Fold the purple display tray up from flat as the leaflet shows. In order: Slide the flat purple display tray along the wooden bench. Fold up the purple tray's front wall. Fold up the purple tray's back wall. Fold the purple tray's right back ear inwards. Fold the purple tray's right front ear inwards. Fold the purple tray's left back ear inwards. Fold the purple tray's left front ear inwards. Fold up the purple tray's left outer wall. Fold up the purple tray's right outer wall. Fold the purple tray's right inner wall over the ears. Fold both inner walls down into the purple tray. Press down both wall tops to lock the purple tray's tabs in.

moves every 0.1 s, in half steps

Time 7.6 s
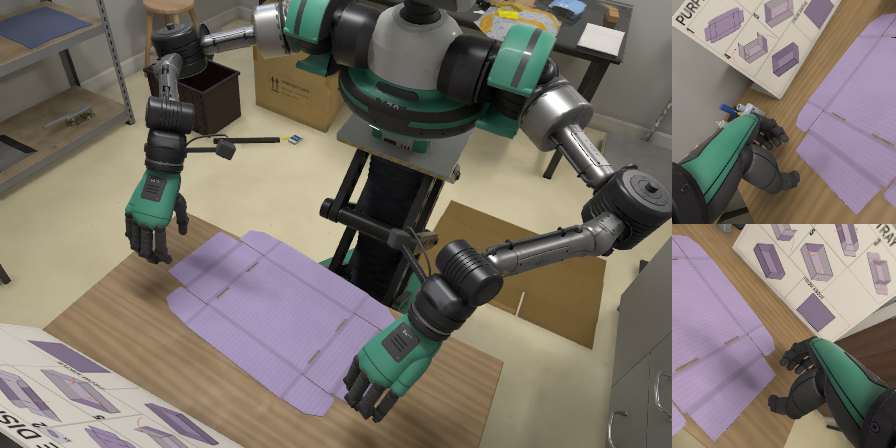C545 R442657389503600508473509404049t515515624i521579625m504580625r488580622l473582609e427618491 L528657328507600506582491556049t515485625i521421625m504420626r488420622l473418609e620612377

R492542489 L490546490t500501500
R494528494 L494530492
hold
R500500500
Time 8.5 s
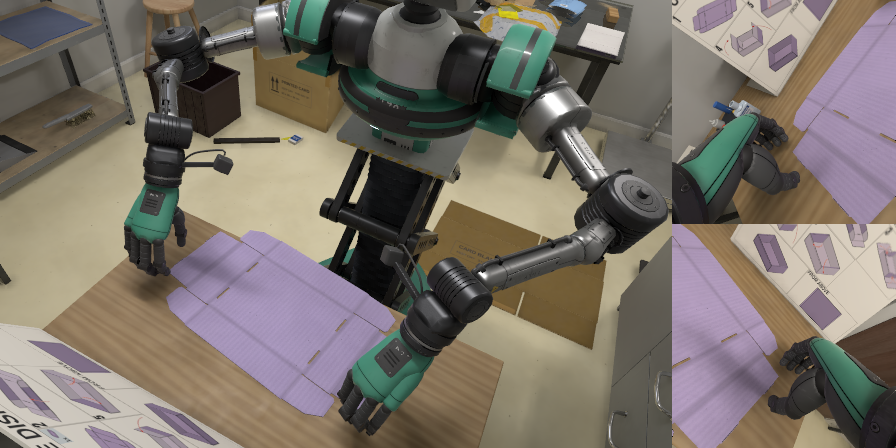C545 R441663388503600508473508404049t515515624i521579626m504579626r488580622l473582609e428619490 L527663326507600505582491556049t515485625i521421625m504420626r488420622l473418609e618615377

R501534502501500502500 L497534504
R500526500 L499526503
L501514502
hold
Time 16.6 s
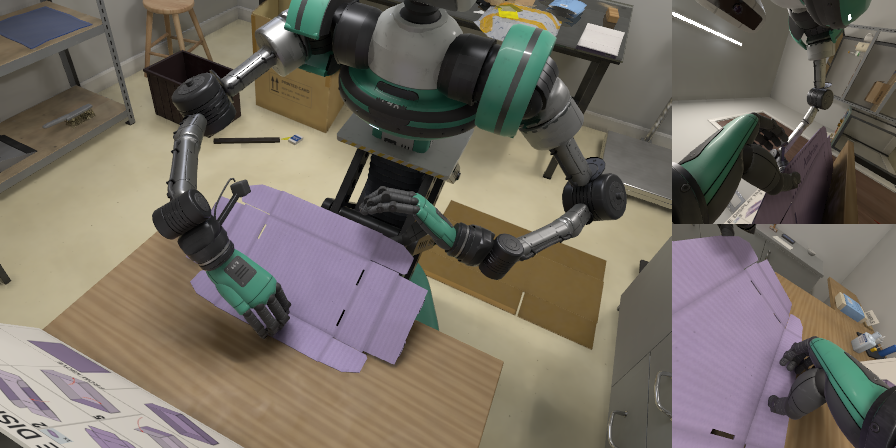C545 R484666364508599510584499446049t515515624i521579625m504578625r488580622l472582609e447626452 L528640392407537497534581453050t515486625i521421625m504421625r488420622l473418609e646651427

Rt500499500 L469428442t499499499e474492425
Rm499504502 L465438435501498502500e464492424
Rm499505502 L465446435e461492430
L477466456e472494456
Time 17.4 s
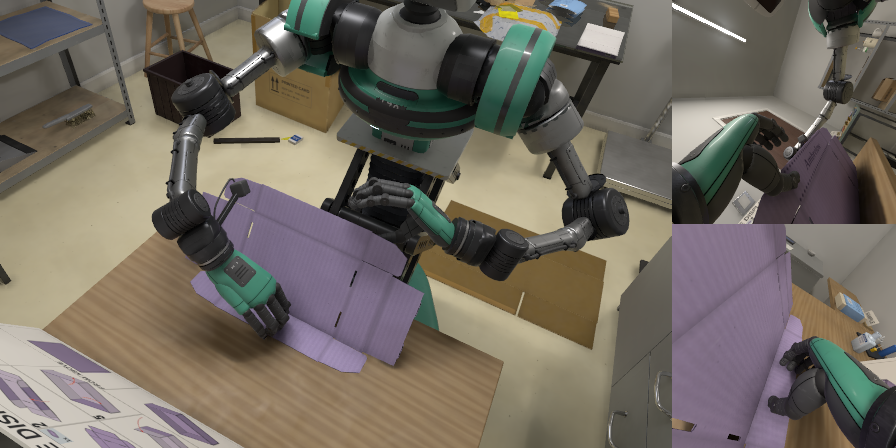C545 R484666365508599510584499446049t515514624i521579625m504578625r488580622l472582609e447626452 L523631384407537497534582453049t515485624i521421625m504421625r488420622l473418609e642650417

Rm499506503 L537588569t499500501e535508592
R497508499 L530598557e522510584
R497506499 L524604546e509512572
R500494500499500503500m499506502 L517604532
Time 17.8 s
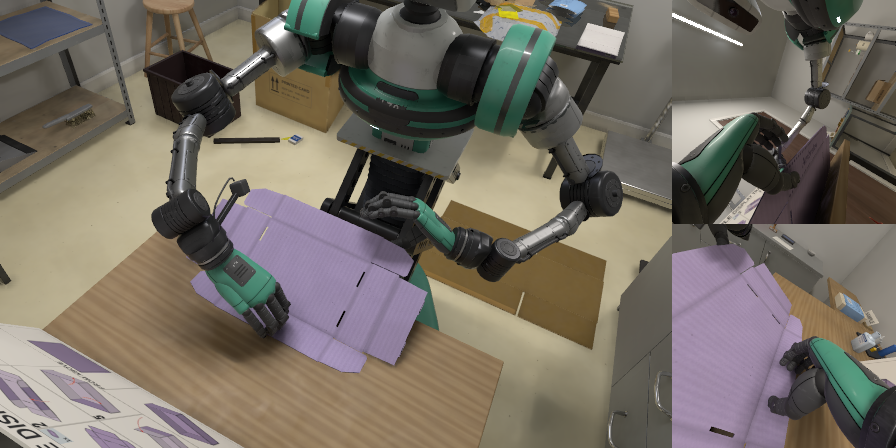C545 R484666365508599510584499446050t515514624i521579625m504579626r488580622l472582609e447626452 L530647395407536496534582453049t515485625i521421625m504421625r488420622l473418609e647653434

R504482503497500506500 L510598519t501500500
R517474511488500511500 L505586509499502498500
R533476523481500515500 L503572505e486512508
R550490539485500510500m501499499 L502542504
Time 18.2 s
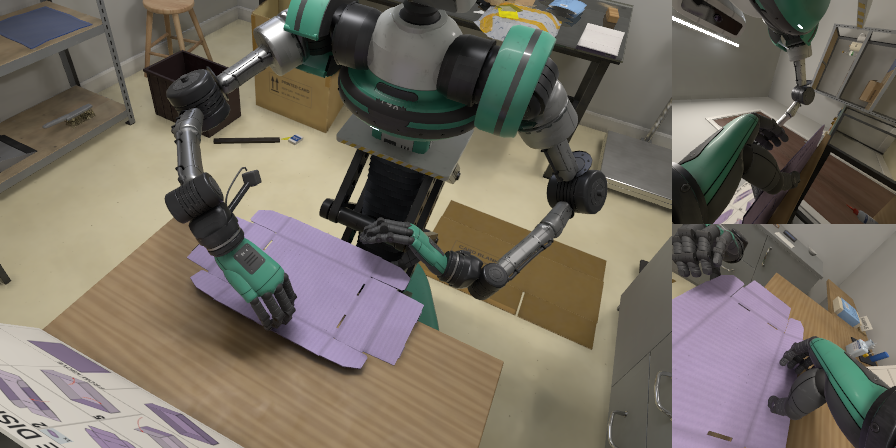C545 R487662367501600502584500446052t515514624i521579625m503584627r488580622l472582609e443625456 L531667399407536497533582453049t515485625i521421625m504421625r488420622l473418609e644656441

R559504543m501496498 L501516502
R547520534m501496498
R527528517m500497499 L499498498
R510530506 L499490498
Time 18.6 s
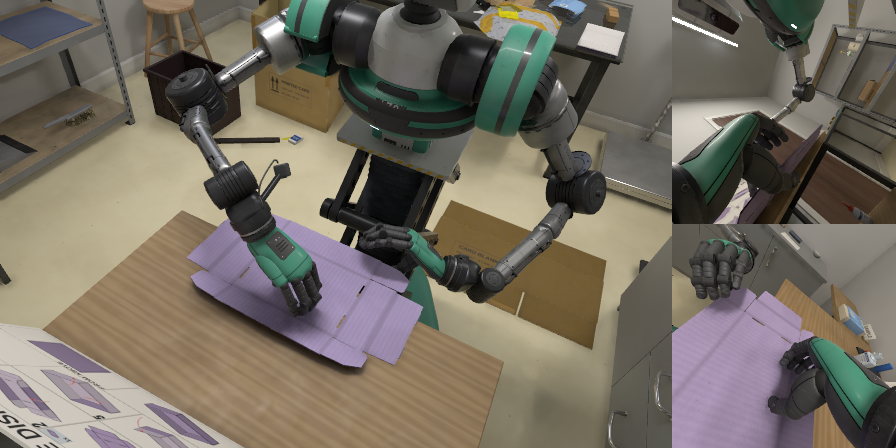C545 R496664373499600500584500446051t515514624i521579625m504581625r488580622l472582609e442628460 L532669399407536497533581453049t515485625i521421625m504421625r488420622l473418609e644656441

R503524501 L500482500
R500514500 L499470503
Rt500501500 L495462503502500499500
R498514501 L486460499505502493500
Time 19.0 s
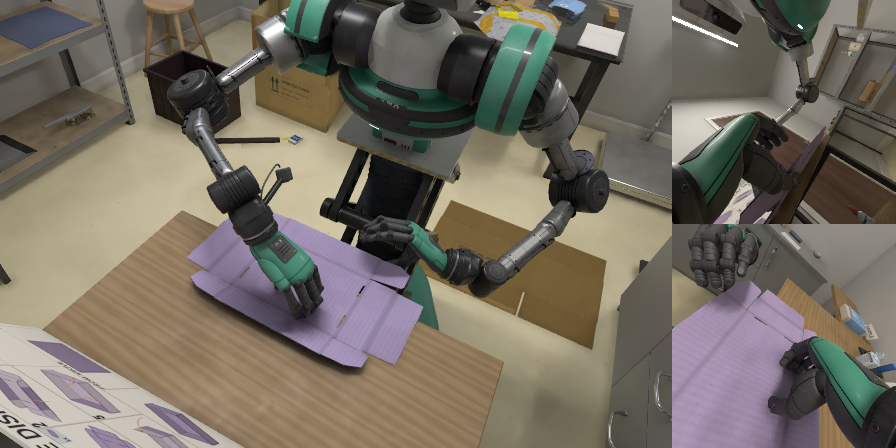C545 R497667373500600499584500446050t515513624i521578625m504579625r488580622l472582609e442629460 L531664400407537497534581453051t516487625i521421625m504421625r488420622l473418609e645655440

Ri500502500 L477462494506504486500t499498499
L467466493506506481500e507480433
Re497500504 L460472492508508480500t497496499e499480426
R498518501500500500500 L456478489508508482500t497494500e490484426
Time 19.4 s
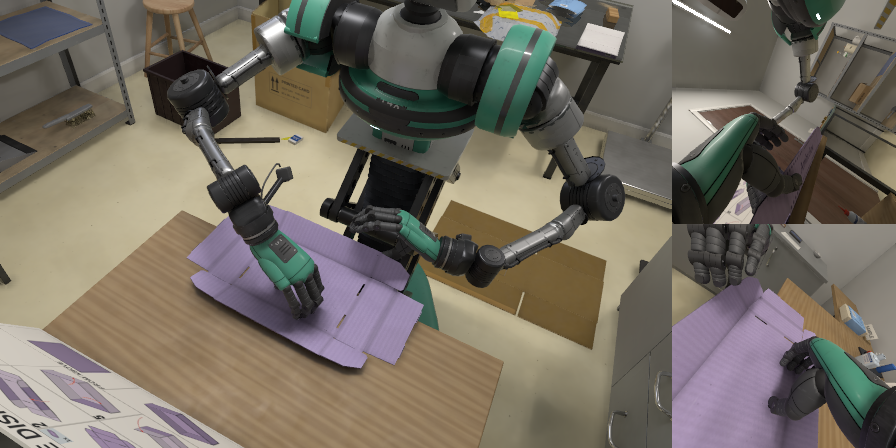C545 R497667373500600499584500446050t514513624i521578625m504579625r488580622l472582609e442628460 L526658399412548503542579455053t517489624i521421625m504421625r488420622l473418609e646652428

R498516501t501502501i500503501 L457480487507506483500
L460486480508508482500t496494500
L464490474508508480500t495494500
L468498465508510477500
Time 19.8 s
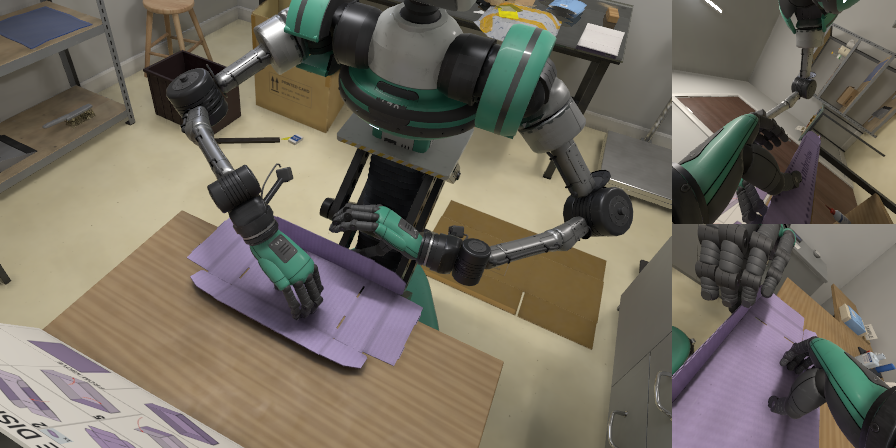C545 R497667373500600499584500446050t514514625i521579626m504580625r488580622l472582609e442628460 L518655396420559511550576457049t518485624i521421625m504421625r488420622l473418609e641649414

L470504461508510477500
Rt502502500 L474514459508510482500t494499499
Ri501503500 L479520464506508486500t494500499
L488516477504506491500t494502500
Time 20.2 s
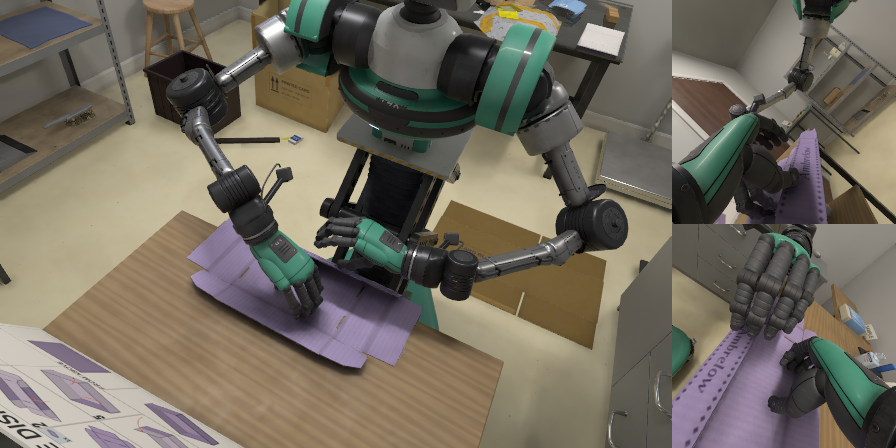C545 R497667373500600499584500446050t515514625i521579626m504580625r488580622l472582609e442628460 L513658390430568520557571458044t515480624i521421625m504421625r488420622l473418609e633648404

Lt495504500
Ri500503500 Lt495507501
Rt502501499 L498506496t495509501
Ri500502500 L499504498498498501500t495510501
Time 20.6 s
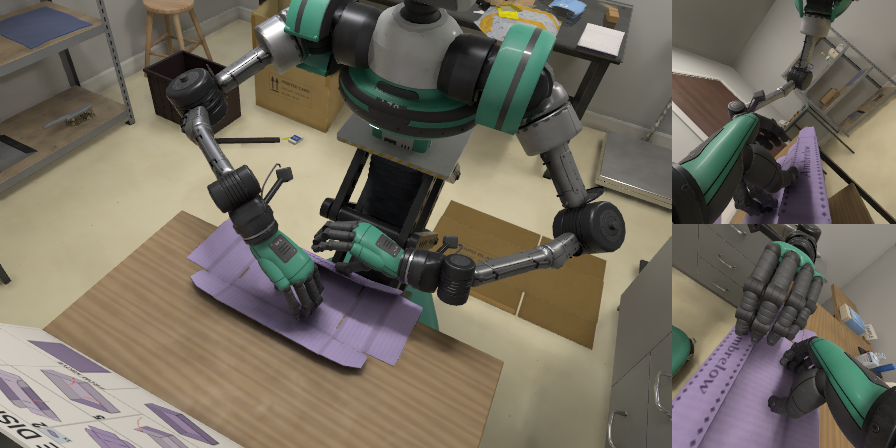C545 R497667373499600499584500446050t515514625i521580625m504580625r488580622l472582609e442628460 L513658389431569521557570458043t515479624i521421625m504421625r488420622l473418609e632648403

Rm501499500 L510496515494494510500t494511500
L524488533491490521500t495512500e549498544
L540490545488488529500t496511500
L545496542487486527500t499508500
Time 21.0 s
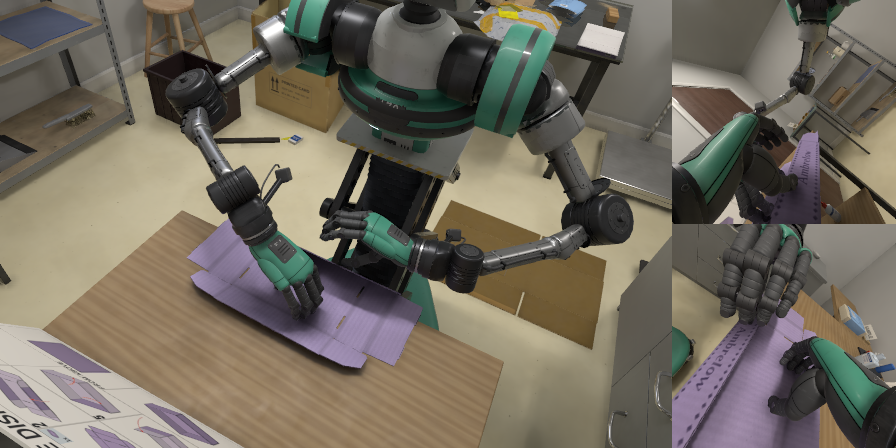C545 R496667373500600499584499446050t515514624i522580625m504579625r488580622l472582609e442628460 L515656393424563515553573457051t511487624i521421625m504421625r488420622l473418609e640648410

Rt502502501 L535494531494490510500t501505500
R496508497 L518484517500496491500t502502500
R480480484i499501500 L502472508505502475500t503497500
R462450466502500499500 L494468501508502464500t503494500
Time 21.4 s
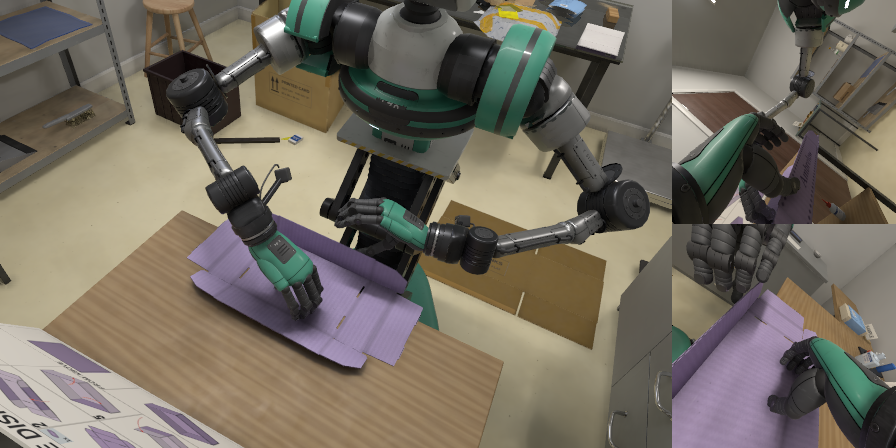C545 R495666372500600500584500446049t517515624i521581625m505579625r488580622l473582609e442628459 L521653399423564509555572458056t512492624i521421625m504421625r488420622l473418609e647642413

R447444442504500495500t499500500i500499500m499500500 L491472496506500460500t503494500
R441466432511500494500t498499500i500499500 L490480490503500460500
R445490432516500492500 L491492482499500464500t501498500
R456500438518500488500i500499500 L491500478497498468500
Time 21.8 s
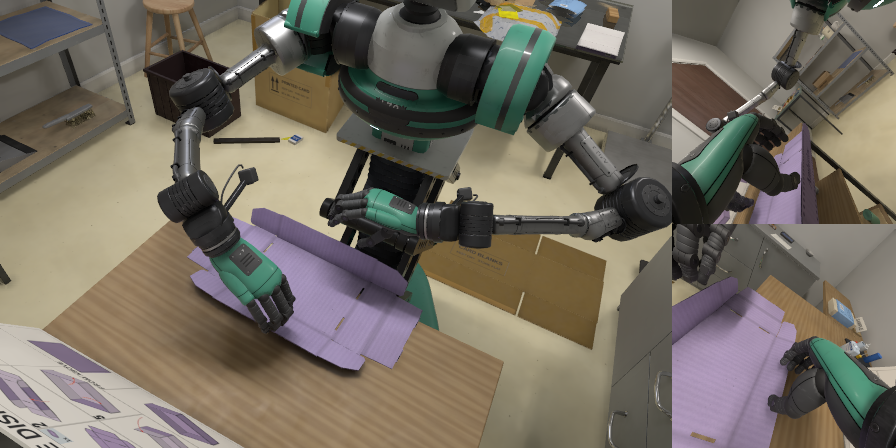C545 R484658360504600506584500446049t515515625i521580625m504579625r488580622l472582609e448622448 L520650397444582511573555459050t515486624i521421625m504421625r488420622l473418609e644632399

R469506455517500489500 L491504478497498468500
R483502477511500494500 L487502475495498464500
L486504474493498461500
L484504474492498459500
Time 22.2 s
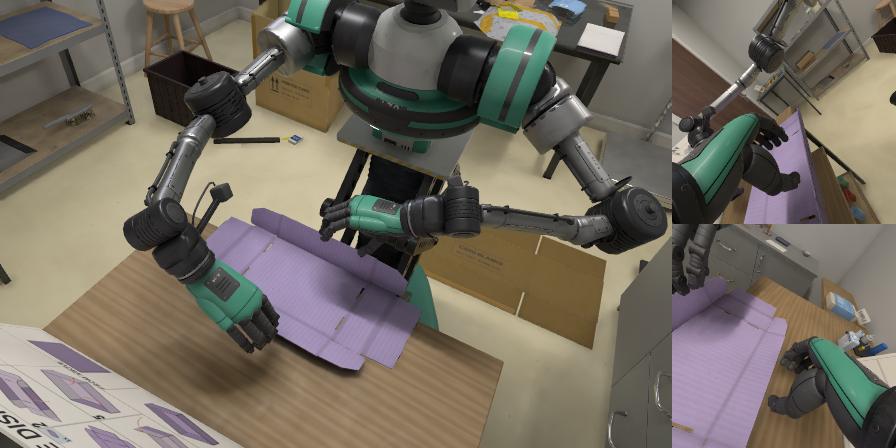C545 R480659354509598515585500447049t515515625i521580625m504579625r488580622l472582609e457617440 L518651391466594507584533458050t515486624i521421625m504421625r488420622l473418609e634631391

L484506474492498459500
L484506474493498461500
L479518477495498464500
L469542485496498475500
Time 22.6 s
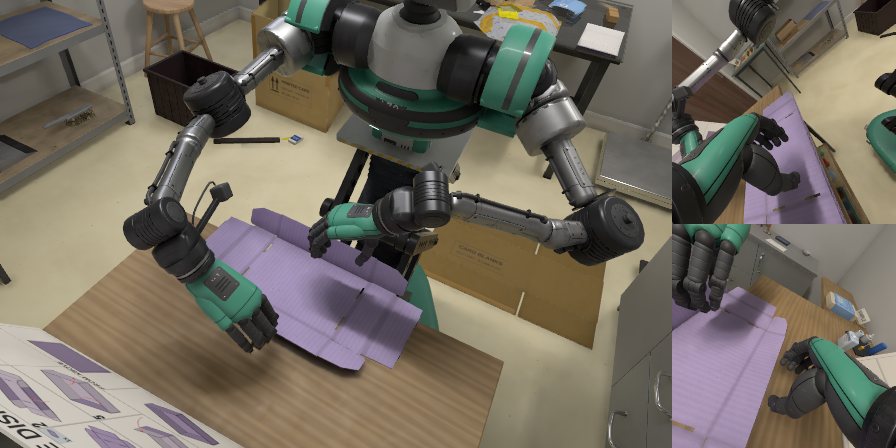C545 R480659354509599514585500447049t515515625i521580625m504579625r488580622l472582609e457618440 L516653386491600502590509458050t515486624i521421625m504421625r488420622l473418609e619630383

L468550495497500486500
R501500502 L482532500497500495500
hold
hold
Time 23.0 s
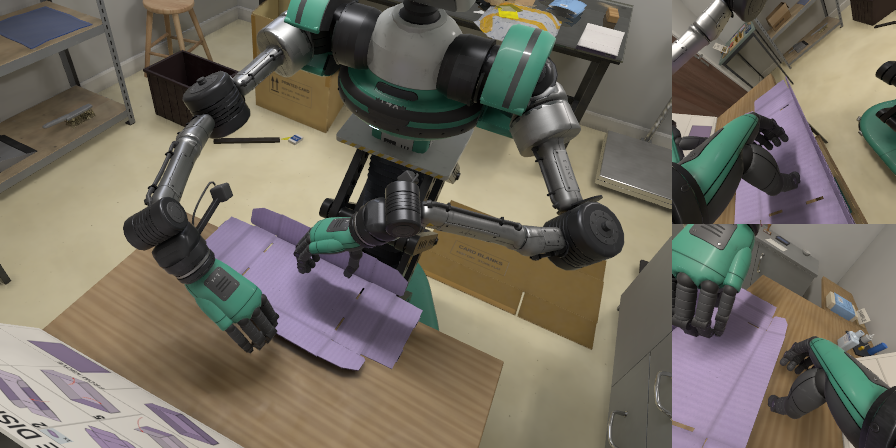C545 R480659354509599514585500447049t515515625i521580625m504579625r488580622l472582609e457618440 L512661385500600500591500458050t515486624i521421625m504421625r488420622l473418609e613632382

hold
hold
hold
L499500498
hold
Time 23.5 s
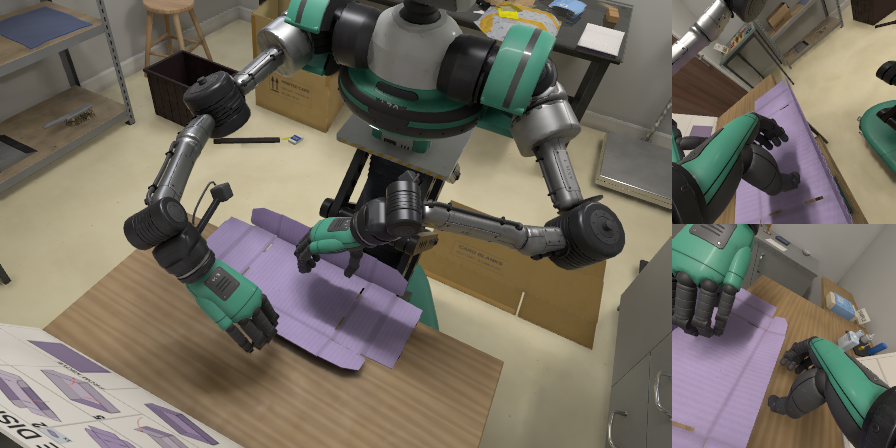C545 R480659354509599514584500447049t515515625i521580625m504579625r488580622l472582609e457618440 L512661385500600500591500458050t515486624i521421625m504421625r488420622l473418609e613632382

hold
hold
R496524497500502500500 L498526496500502500500
R493546499500504500500 L499552494500504500500e503510505
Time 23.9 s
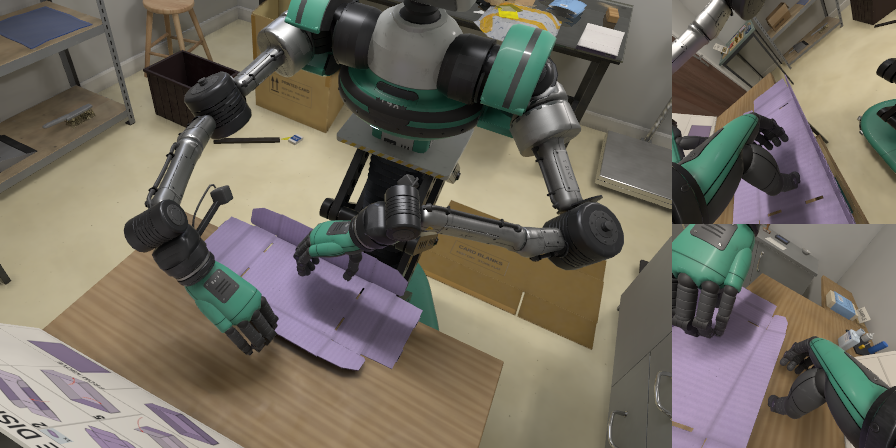C545 R480662354509599514584500446049t515515625i521580625m504579625r488580622l472582609e457618440 L512664384500600500591500458050t515486624i521421625m504421625r488420622l473418609e613633382

R500544509500504500500 L500554496
R509520518 L501534497500502500500
R514490526e469506528 L500514500
R516472530
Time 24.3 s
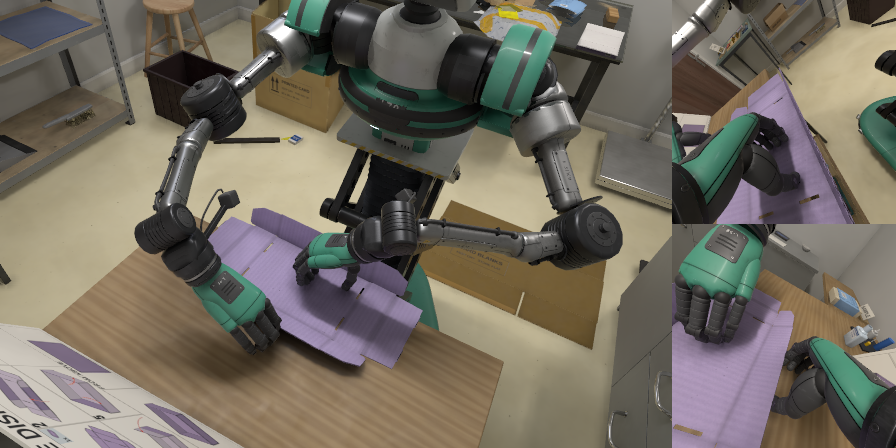C545 R481664357509599514583500444049t514515624i520580625m504579625r488580622l472582609e454622444 L512668384500600500590500456050t515486624i521422625m504421625r488420622l473418609e614634383

R520468533t501499500 Li500499500
R522476538i501499500 Lt499499500m500499500
R525484543t502499500 Li499498500
R526492545 L503514501
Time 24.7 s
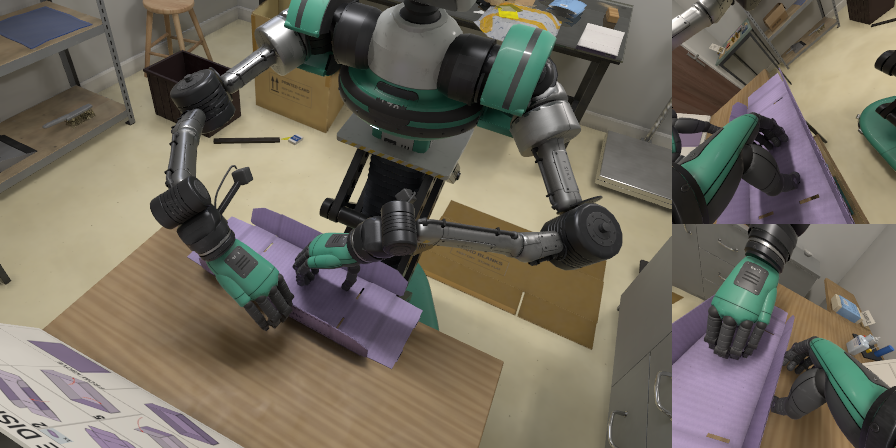C545 R486659366509599514583500444050t514514624i520579625m504579625r488580622l472582609e447623450 L512668384500600500590500456050t515486624i521421625m504421625r488420622l473418609e614634383

R526504545i501499500
R524510541
R515510528t502500500 Lt499499501m500499501
Ri501500500
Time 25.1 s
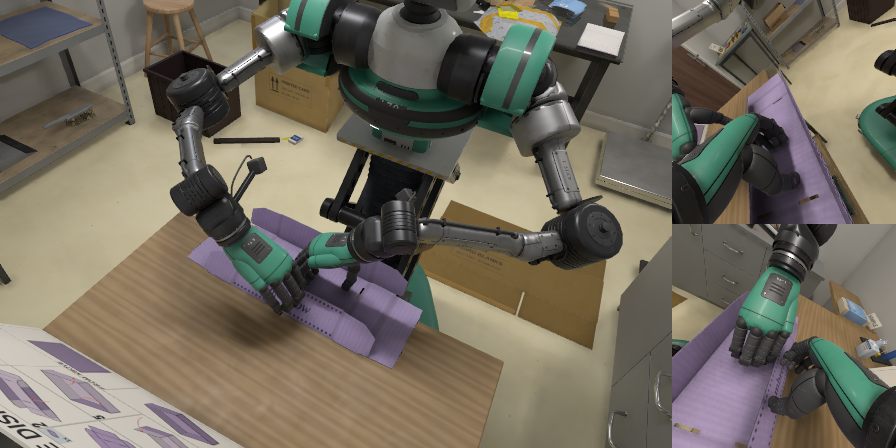C545 R490661373509599514583500445049t514514624i521579625m504579625r488580622l472582609e443626456 L512668384500600500590500456050t515486624i521421625m504421625r488420622l473418609e614634383

Li500498501
R497500495
R488490477
R478478459i501500501
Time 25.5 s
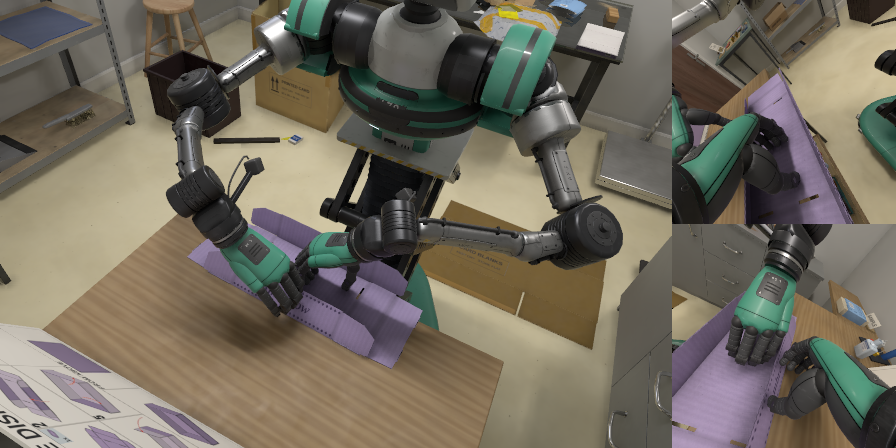C545 R489659370509599514583500445050t516514624i522579625m504579625r488580622l472582609e444625455 L512668384500600500590500456050t515486625i520421626m504420626r488420622l473418609e614634383

R471468454499502498500i500500501
R470464464494502494500 Lt500499500
R465468485484504488500t499500500i499500499e483494516 Li501498500
R458480506476508481500 Lt500499499
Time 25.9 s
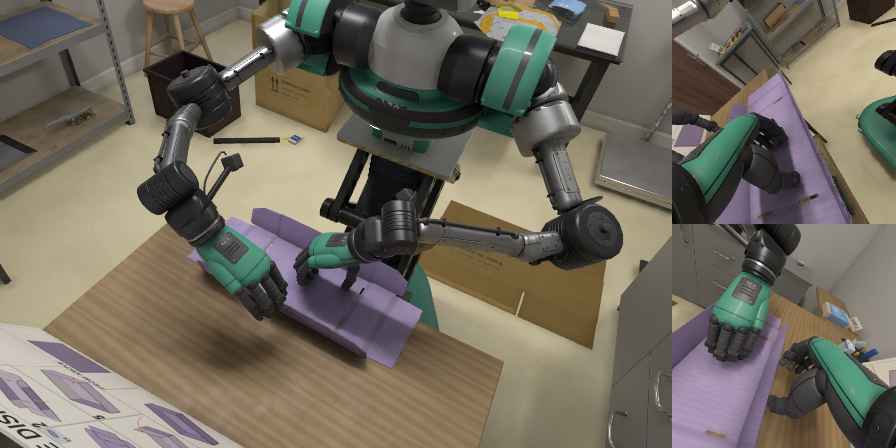C545 R484653364514599509582494444050t516514624i521579626m504579625r488580622l472582609e445622452 L512668384500600500590500456050t515485625i521421626m504420626r488420622l473418609e614634383

R455486517472510477500
R456486519471510475500
R457486516472510477500 Lt499499500
R458490518473508476500
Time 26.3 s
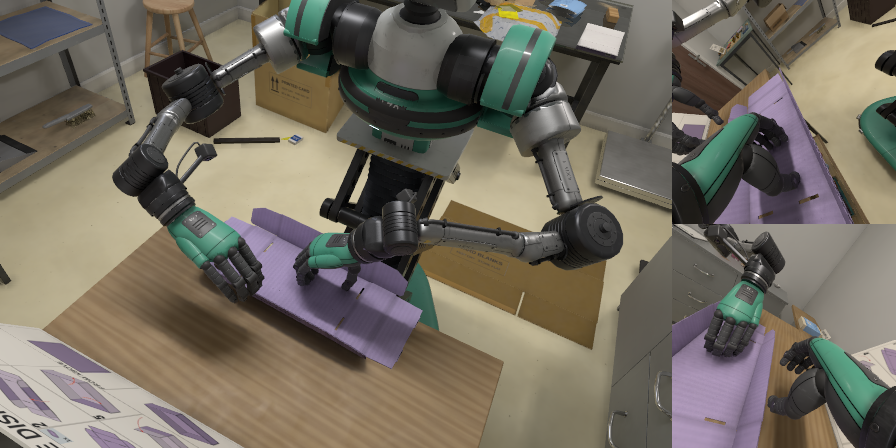C545 R474649368531594486574466442050t515514624i521579625m504579625r488580622l472582609e438628466 L512668384499600500590501456050t515486624i521421625m504420625r488420622l473418609e614634383

R458490518473508476500
R456490519473510474500 L500514500
R457490516473510474500 Lm500501500
R457492516472510477500
